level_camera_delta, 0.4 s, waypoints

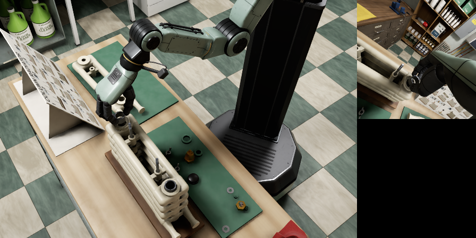R -177 893 705, 0 100 0, -82 0 -57, 22, tips 20 35 148, 31 76 150, 8 76 150, -14 52 68. Base. Camera 1126, 0 79 61, 100 0 0

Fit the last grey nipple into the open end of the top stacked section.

R501509499500500500485t502518495i498490497m500491497r500500500 B500500500
